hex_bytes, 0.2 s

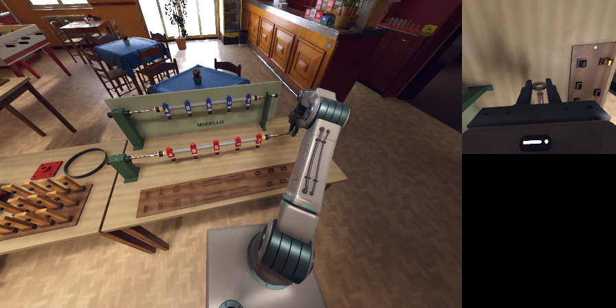R 368 619 695, 0 100 0, 22 0 -98, 28. Base. Camera 764, 0 76 65, 100 0 0

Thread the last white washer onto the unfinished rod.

79D7FD7FF800800800FFF800800800
